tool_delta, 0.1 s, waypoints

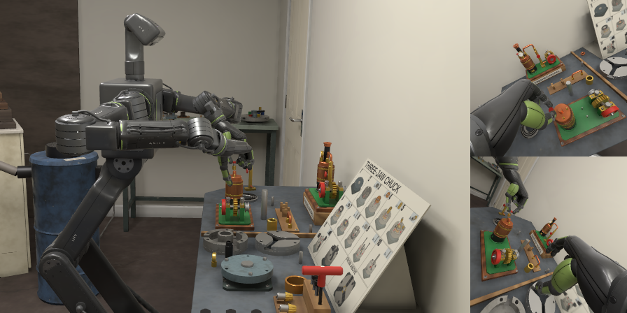R 19 345 1395, 27 91 31, 59 -41 69, 66, tips 15 6 124, 24 87 125, 7 87 125, -10 40 66, -21 39 59. L 7 368 1670, 1 96 -26, -100 0 -3, 1, tips 16 -36 124, 16 -59 125, 6 -45 65, -10 -42 57, -22 -42 52. Base. Camera 546, 1 21 98, 100 -3 0

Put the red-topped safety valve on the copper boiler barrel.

R499500500501500500501t500500500i500501500m500500500r500500500l500500499 L499499502499502500499t501494498i501505499m500500500r500500500l500500500 B499499500
